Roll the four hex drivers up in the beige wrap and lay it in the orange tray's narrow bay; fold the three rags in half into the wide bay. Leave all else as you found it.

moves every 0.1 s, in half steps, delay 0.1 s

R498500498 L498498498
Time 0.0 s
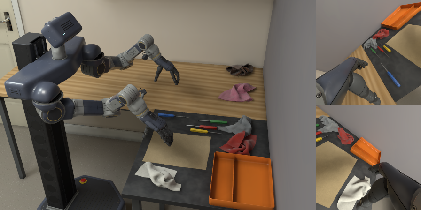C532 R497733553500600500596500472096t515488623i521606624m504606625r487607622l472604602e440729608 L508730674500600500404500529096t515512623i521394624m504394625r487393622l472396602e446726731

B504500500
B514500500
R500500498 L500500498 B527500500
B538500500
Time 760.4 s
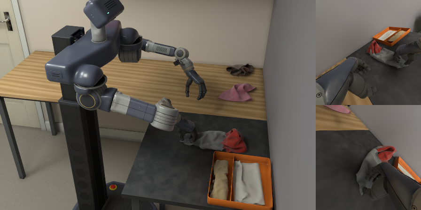C532 R533776606501600500600499506024t515528625i521566626m504566625r487567622l472569609e504692532 L545744658485594469415504552050t515486625i521421625m504421625r487420622l472418609e463695726

hold
hold
Rt501505500i500495500m500496500r500495500l500495500
Ri500494500m500495500r500494500
Rt500503500i500498500m500498500r500494500l500495500
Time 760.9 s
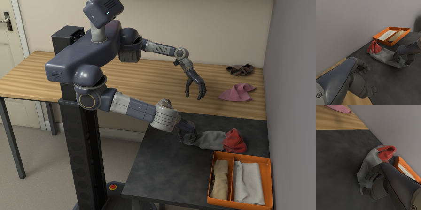C532 R533776606501600500600499506022t515528625i521565626m504565625r487566622l472567609e504693532 L545744658485594469415504552050t515486625i521421625m504421625r487420622l472418609e463695726

Rt501509497i500495498m500498499r500494500l500494500
Rt501516495i500492497m501496498r500495500
Rt501516495i500491498l501496500
Rt501511496i500494498m500496499
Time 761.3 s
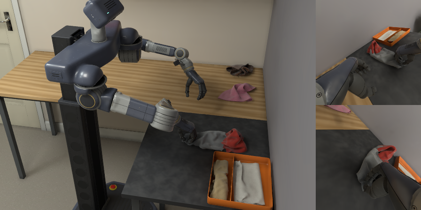C532 R533776606501600500600499506005t516539622i521558624m504561624r487558622l472560609e504693532 L545744658485594469415504552050t515486625i521421625m504421625r487420622l472418609e463695726

Rt501506498i500496499m500498500
Rt501502499i500497499r500499500l500499500
Rt500499501i500498500m500501501
Rt500498501i500499500r500498500l500499500
Rt500497502l500499500
Rt500497501i500501500l500499500
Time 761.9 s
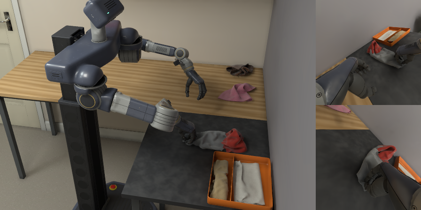C532 R533776606501600500600499506000t515542622i521556624m504558624r487555622l473557609e504693532 L545744658485594469415504552050t515486625i521421625m504421625r487420622l472418609e463695726

Rt500497501l500499500
Rt500497501i500501501r500499500l500499500
Rt500497501
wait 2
Rt500503499i500498499m500499500
Rt501510497i500495498m500497499
Rt502516494i499491497m500495499
Rm500496499l500499500
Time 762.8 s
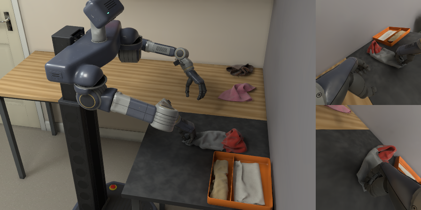C532 R533776606501600500600499506000t515542622i521555624m504557624r487553622l472556609e504693532 L545744658485594469415504552050t515486625i521421625m504421625r487420622l472418609e463695726

Rt502513495r500499500
Rt502513495i500491497m500497499r500498500l500498500
hold
Ri500490496
Rt502511495m500498499r500499500l500499500
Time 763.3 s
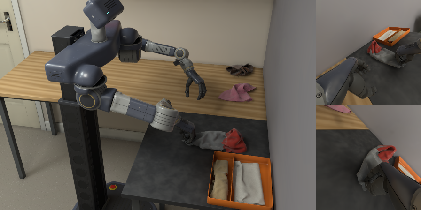C532 R533776606501600500600499506000t515547621i521555625m504554624r487552622l472554609e504693532 L545744658485594469415504552050t515486625i521421625m504421625r487420622l472418609e463695726

hold
hold
hold
R500494500t503507497e504490504
R500486498
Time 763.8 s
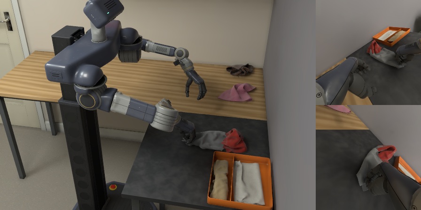C532 R533776606501600500600499506000t514550620i522554624m504553623r487551622l472553609e504693532 L545744658485594469415504552050t515486625i521421625m504421625r487420622l472418609e463695726

R500482498
R500484498
R500484498
R500482498t501491505i499499501m500500502r500496500l500496500
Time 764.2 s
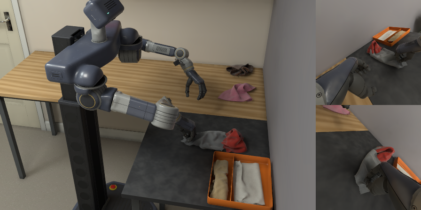C532 R533773606501600500600499506000t514550620i522554624m504554624r487551622l472553609e504690532 L545744658485594469415504552050t515486625i521421625m504421625r487420622l472418609e463695726

R500482498t501493505i499498501m500498502
R500484498i499496500m500497501r500501500l500501500
R500484500t502503499i499495498m500497499
R500486500t502507497i500494498m500497498
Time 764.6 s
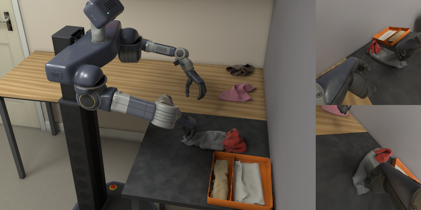C532 R534769606501600500600499506000t514543625i521553626m504552626r487549622l472551609e504689531 L545744658485594469415504552050t515486625i521421625m504421625r487420622l472418609e463695726

R498490498t502504499i500496499m500498499
hold
hold
Rt501503499
hold
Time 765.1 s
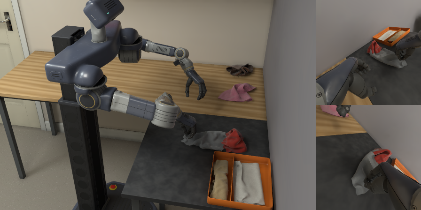C532 R534768606501600500600499506000t514544624i521552626m504551625r487551622l472553610e504688531 L545744658485594469415504552050t515486625i521421625m504421625r487420622l472418609e463695726

hold
hold
hold
hold
Ri500497499
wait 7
Rt501503499
hold
hold
hold
R500500496500508500500i499498499
R500504494500516500500t501495500i500504500m500506500r500507500l499506501
R500506494500518498500t501482501i501516501m499519502r500514501l499517501
R502504494500518498500t501474501i500523500m500522501r500525500l500523500
